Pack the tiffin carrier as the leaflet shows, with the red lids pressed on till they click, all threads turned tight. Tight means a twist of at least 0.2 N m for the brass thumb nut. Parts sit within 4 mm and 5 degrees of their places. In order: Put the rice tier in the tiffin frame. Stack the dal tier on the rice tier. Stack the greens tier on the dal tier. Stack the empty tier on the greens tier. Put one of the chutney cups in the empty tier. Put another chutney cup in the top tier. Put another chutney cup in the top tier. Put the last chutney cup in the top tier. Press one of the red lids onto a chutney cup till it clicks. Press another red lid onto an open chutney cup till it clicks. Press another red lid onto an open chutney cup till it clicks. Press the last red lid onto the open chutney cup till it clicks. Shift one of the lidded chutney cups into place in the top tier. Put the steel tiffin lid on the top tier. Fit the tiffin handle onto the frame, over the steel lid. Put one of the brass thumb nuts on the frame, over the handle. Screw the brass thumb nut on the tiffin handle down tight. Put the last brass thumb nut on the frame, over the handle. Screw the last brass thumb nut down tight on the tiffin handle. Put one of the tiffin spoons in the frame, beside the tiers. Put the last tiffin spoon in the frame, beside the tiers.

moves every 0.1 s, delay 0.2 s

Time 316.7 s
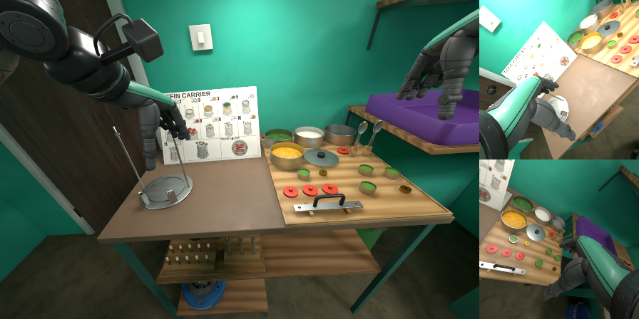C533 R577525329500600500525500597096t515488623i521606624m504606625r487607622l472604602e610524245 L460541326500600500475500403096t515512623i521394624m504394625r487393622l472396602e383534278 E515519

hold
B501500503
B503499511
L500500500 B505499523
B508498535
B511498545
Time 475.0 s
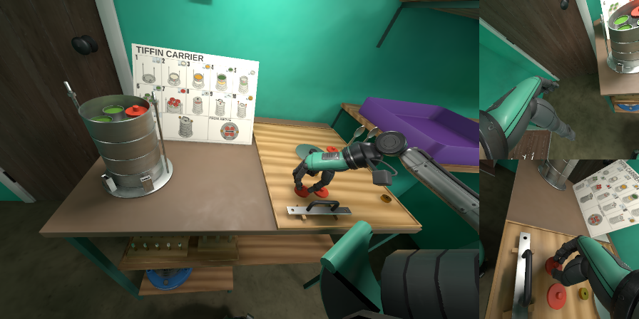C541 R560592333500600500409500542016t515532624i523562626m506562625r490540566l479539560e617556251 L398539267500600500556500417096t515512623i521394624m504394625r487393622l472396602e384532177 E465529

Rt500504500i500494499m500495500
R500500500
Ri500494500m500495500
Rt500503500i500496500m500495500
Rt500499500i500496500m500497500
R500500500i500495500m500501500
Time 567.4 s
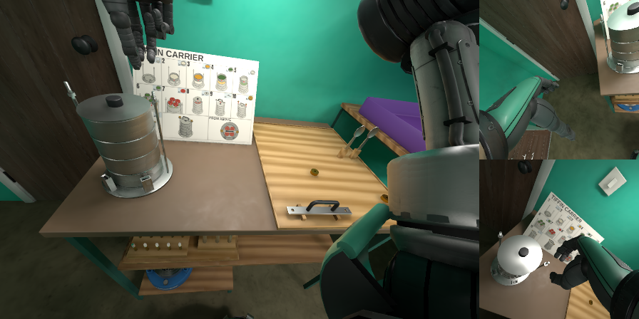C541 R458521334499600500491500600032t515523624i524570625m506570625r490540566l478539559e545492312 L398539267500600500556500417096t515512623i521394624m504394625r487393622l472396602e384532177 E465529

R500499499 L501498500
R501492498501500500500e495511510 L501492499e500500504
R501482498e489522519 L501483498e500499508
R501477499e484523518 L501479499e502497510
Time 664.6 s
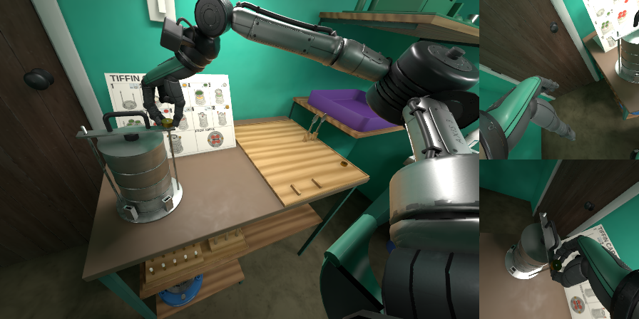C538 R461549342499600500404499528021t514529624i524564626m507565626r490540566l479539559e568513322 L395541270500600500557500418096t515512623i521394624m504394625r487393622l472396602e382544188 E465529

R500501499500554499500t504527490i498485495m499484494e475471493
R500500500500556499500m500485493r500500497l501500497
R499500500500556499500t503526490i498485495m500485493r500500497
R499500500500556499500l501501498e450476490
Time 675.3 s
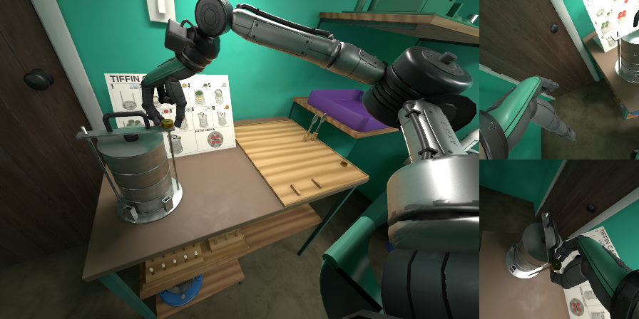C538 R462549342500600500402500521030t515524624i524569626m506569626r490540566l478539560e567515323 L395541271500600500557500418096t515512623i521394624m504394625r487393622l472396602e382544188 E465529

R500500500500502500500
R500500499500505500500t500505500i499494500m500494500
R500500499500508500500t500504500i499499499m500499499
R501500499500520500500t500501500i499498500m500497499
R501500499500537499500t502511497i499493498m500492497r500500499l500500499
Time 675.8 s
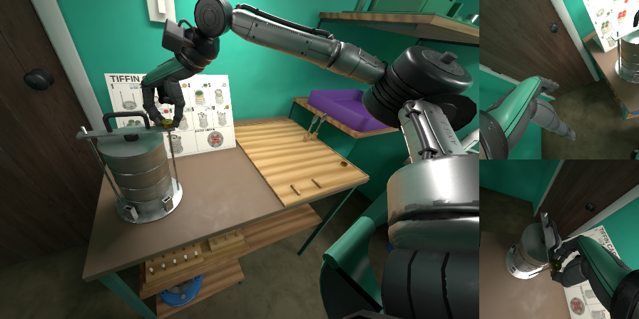C538 R461549342500600500403500526021t514529624i524564626m506565626r490540566l478539560e567514322 L395542270500600500557500418096t515512623i521394624m504394625r487393622l472396602e382544188 E465529

R500500499500549499500t503518494i498488497m499488496r500500497l501500497e487476494
R499500500500554499500t503521492i498486495m499486494
R500500500500556499500t503523491i498486495m499486494r500500497l501501497e464470493
R500500500500557499500t504526490i498485495m500486494r500500497l501501497
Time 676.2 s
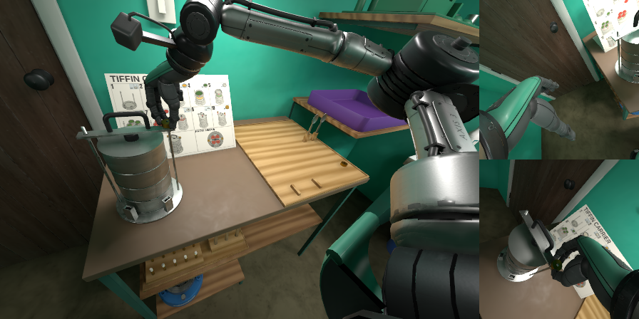C538 R461549342500600499426500567019t514531624i524564626m506565626r490540565l478539559e565508321 L395541270500600500557500418096t515512623i521394624m504394625r487393622l472396602e382544188 E465529

R499500500501557499500i497486495e449477491
R499500500500556499500t503519494i497490497m500490496r500500497l500500498
R499500501500556499500t504521493m499489496r500500497l500500498e447490489
R499500500500556498500t505522492i498489496m499488495l500500498e447495487
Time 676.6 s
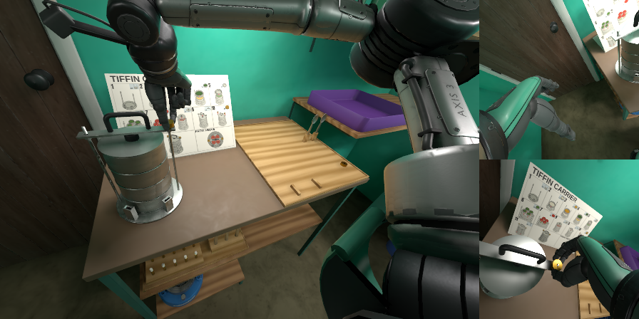C538 R461549342499600500499500600017t514531624i525562625m507563625r490540561l479540555e548498318 L395541271500600500557500418096t515512623i521394624m504394625r487393622l472396602e382544188 E465529

R500500500500545498500t507524491i498488496r500501497l500501498e458495486
R500500500500524500500t510526490i498487496m499486494
R500499499t512526490i497488496l500501499
R501499500500498500500t514526490m499485493r499501499l500501499
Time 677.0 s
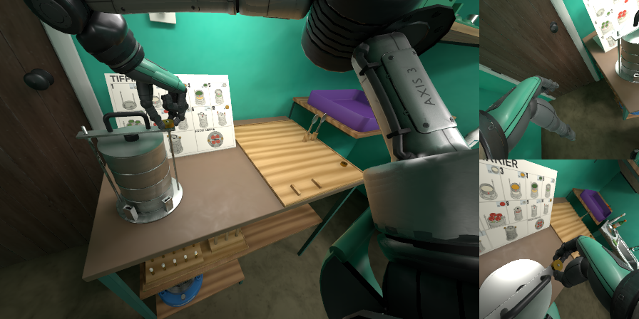C538 R461549342500600500569500572017t509531623i524561625m506564626r490540558l479540553e527495312 L395542271500600500557500418096t515512623i521394624m504394625r487393622l472396602e382544188 E465529

hold
hold
Rt514526490i497487495r500502499
hold
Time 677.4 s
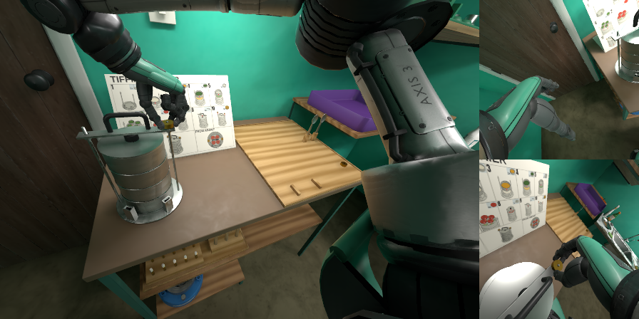C538 R460549342500600500572500570016t509531623i524561625m506564625r490541556l478541551e526494312 L395542271500600500557500418096t515512623i521394624m504394625r487393622l472396602e382544188 E465529

R501499500500499500500t510518494i498491497m500490496r500501500
R501499499500494500500t502504499i500498499m500498499r500499500
R501499499499484500500t499500500i500501500m500501500
R501499499499466501500t499499500i500501500m500502500r500499500
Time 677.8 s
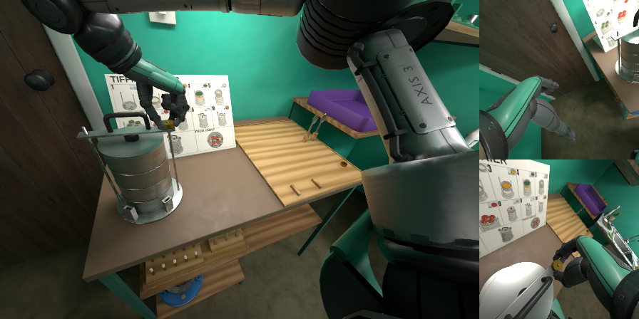C538 R461549342500600500571500571017t509531624i524562625m506564625r490543556l478542551e526494312 L395542271500600500557500418096t515512623i521394624m504394625r487393622l472396602e382544188 E465529

R502499499500452501500t499499500i500501500m500502500e544498507
R502499498500446501500t500498500i500502500m500503500
R501499498500452501500t501496500i500505500m500505500r500499502l500499501
R501499499500472501500t504496500i499505500m500503500r500499504l501497503
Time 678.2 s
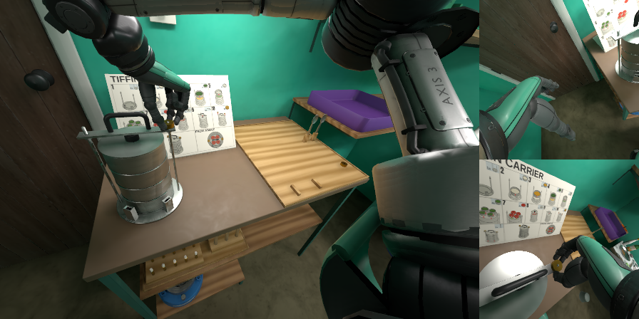C538 R461549342500600499532501595022t509528624i524564625m506566625r490542556l478542551e538494314 L395542271500600500557500418096t515512623i521394624m504394625r487393622l472396602e382544188 E465529

R500500500t505497501m500501500l501498505
Ri500501500r500499506l500499503
Rt502500500l500500502
Rt502505500i500496500m500496500r500500505l500500504
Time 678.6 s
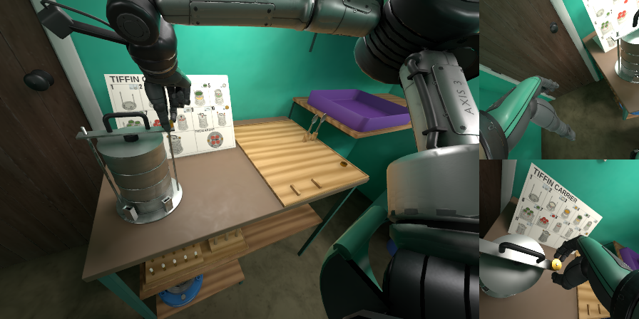C538 R461549342500600500487500599030t512524624i524569626m506570625r490540559l479539554e550497317 L395542271500600500557500418096t515512623i521394624m504394625r487393622l472396602e382544187 E465529

Rt501506500i500494500m500495500
R500499501m500495500
Rt500505500i500495500m500495500r500500501
Rt501509497i499496498m500496498
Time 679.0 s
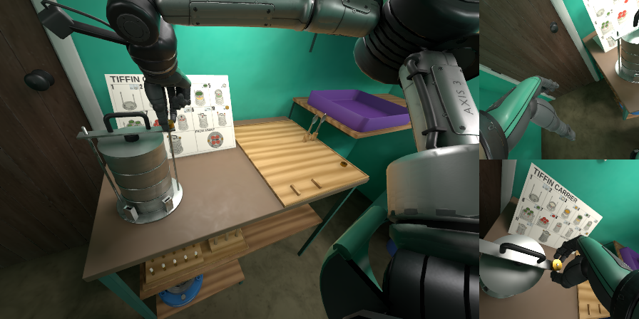C538 R461549342500600500488500599024t515527624i524566626m506566626r490540565l478539558e550497317 L395542271500600500557500418096t515512623i521394624m504394625r487393622l472396602e382544188 E465529

Rt503522492i498490496m500491495r500500497l501500498
Rt504531487i498486495m500487493
Rt504533486i498485495m499486494l501501497
Rt505532486i498484495m499486494r500500497l501501497
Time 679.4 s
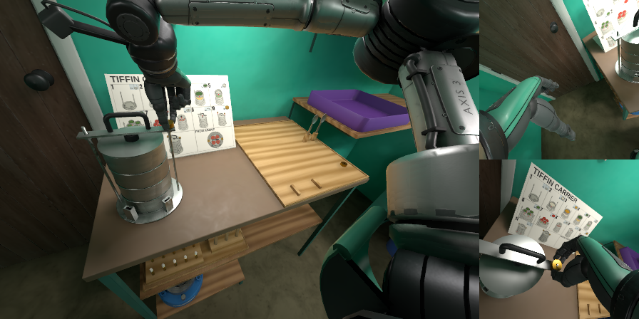C538 R461549342500600499488501599019t514530624i523564625m506564625r490540565l479539558e550497317 L395542271500600500557500418096t515512623i521394624m504394625r487393622l472396602e382544188 E465529

R500499500500502500500t505533486i497483494m499485493r500500497
R500499500500509500500t506532486l500500498e491493496
R499499500500516500500t506531487i497484494m500486494r500500497l500500498
R499499500500519499500t507529488i498486495m500487494l500500498
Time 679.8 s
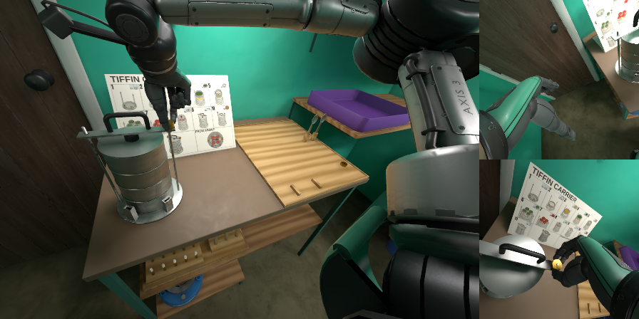C538 R461549342500600499491501600017t513531624i524563625m505563625r490540561l479540555e550497317 L395542271500600500557500418096t515512623i521394624m504394625r487393622l472396602e382544188 E465529

R500499500500518499500t508527489i498487496m500487495r500501497l500501498
R500499501500516500500t508526490i498489496l500501498
R501499500500515500500t508524491i498490497m499487495
R501499500500514499500t506522492i498492497r499501499l500501499
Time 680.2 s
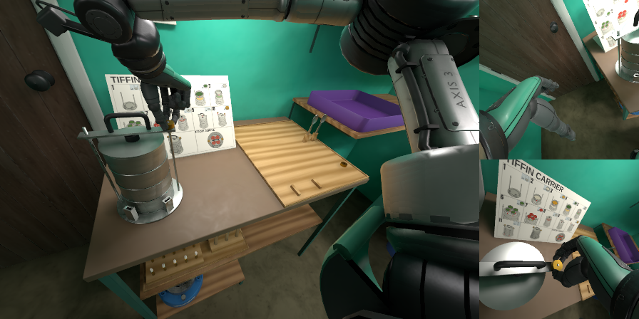C538 R461549342500600499516501599017t513531624i524561625m506564625r490541558l479541552e543495316 L395542271500600500557500418096t515512623i521394624m504394625r487393622l472396602e382544188 E465529

R501499500500512499500i498493498m499488495
R501499500500509500500t507521493
R502499500500507500500r500501499
R502499500500505500500t508521493
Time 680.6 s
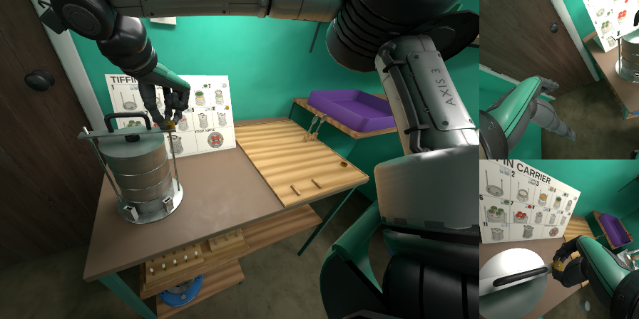C538 R460549342500600500536500593017t512531624i524561625m506565625r490542557l478542551e537494315 L395542271500600500557500418096t515512623i521394624m504394625r487393622l472396602e382544188 E465529

R501499500500505500500r500502499
R501499499500505500500e495496496
R501499499500505500500e496496496
R501499499500505500500t509522492m500486494e496499498
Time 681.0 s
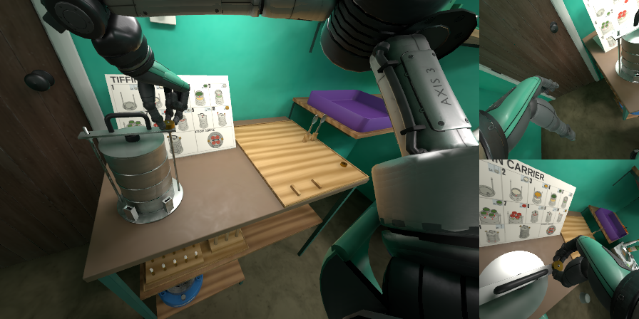C538 R460549342500600500542500591017t512531624i523560625m506565625r490543556l478542551e535494314 L395542271500600500557500418096t515512623i521394624m504394625r487393622l472396602e382544187 E465529

R501499500500505500500
R501499500500505500500
R501499499500505500500t510523492m498485494
R501499499500505500500
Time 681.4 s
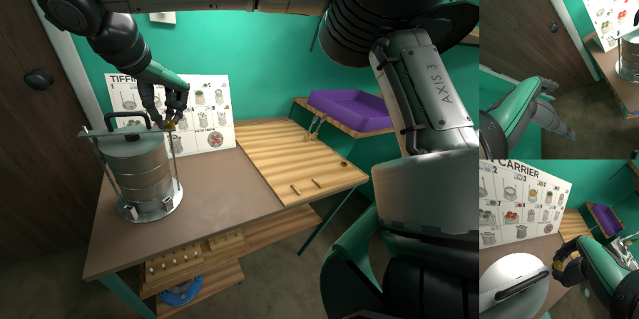C538 R460549342500600500547500588017t512531624i523560625m507565625r490543556l478542551e534493313 L395542271500600500557500418096t515512623i521394624m504394625r487393622l472396602e382544188 E465529

R501499500500506500500
R501499500500509500500
R501499499500499500500
hold
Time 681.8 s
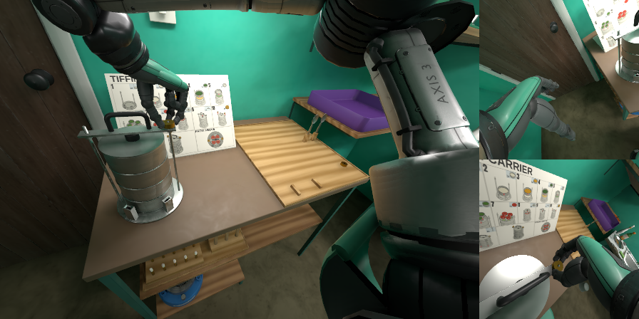C538 R460549342500600500556500583017t513531624i523560625m506566626r490543556l478542551e531494313 L395542271500600500557500418096t515512623i521394624m504394625r487393622l472396602e382544188 E465529

hold
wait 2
Rt507519494m500487495
Rt503508498i500497499m500495498
Rt500499500i500501500m500501500
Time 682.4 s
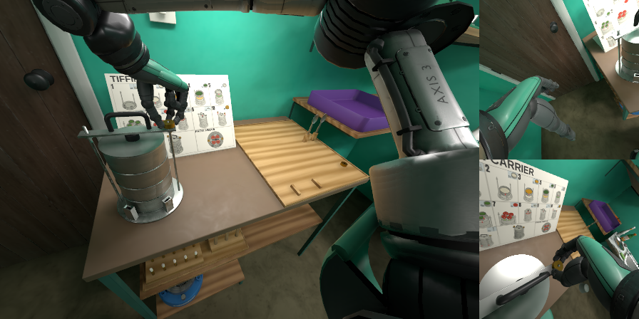C538 R461549342500600500552500586017t514531624i523560625m506565626r490543556l478542551e532494313 L395542271500600500557500418096t515512623i521394624m504394625r487393622l472396602e382544188 E465529

Rt500499500
R500499500500501500500t500498500i500502500m500502500
Ri500502500m500502500
Rt501496500i500505500m500504500
Rt501495500i500506500r500500503l500500503
Rt501496500i500505500m500501499r500498506l500499504
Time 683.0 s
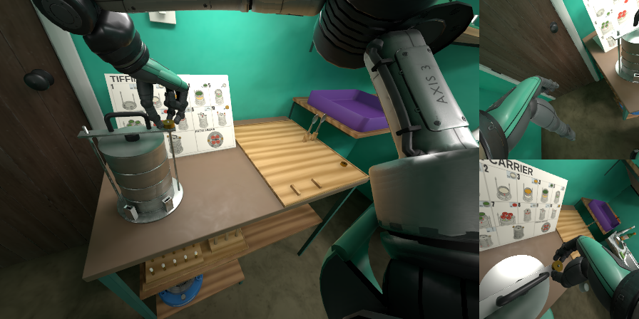C538 R460549342500600500552500585023t514528624i524563625m506568626r490543556l478542551e532494313 L395542271500600500557500418096t515512623i521394624m504394625r487393622l472396602e382544188 E465529

Ri500503500r500496505l501497505
Rr500498505l501498505
R500490499i500501500r500501503l500500503
R502479500r500501503l500500502
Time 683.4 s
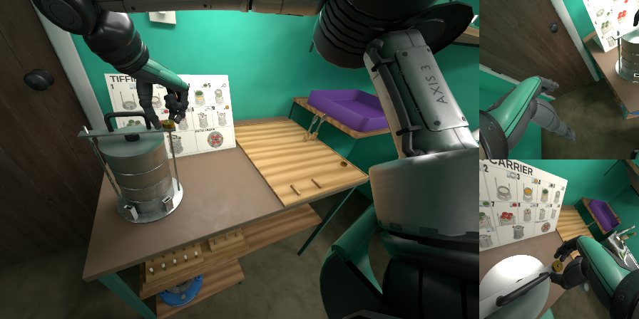C538 R460549342500600500552500585030t515524624i524569625m506570625r490540562l479539556e532494313 L395542271500600500557500418096t515512623i521394624m504394625r487393622l472396602e382544188 E465529

R516482504500497500500r500500502l500500502
R535494510500494500500r500499502e539497503
R548504514500493500500e553502505
R552509515500492500500e557509505
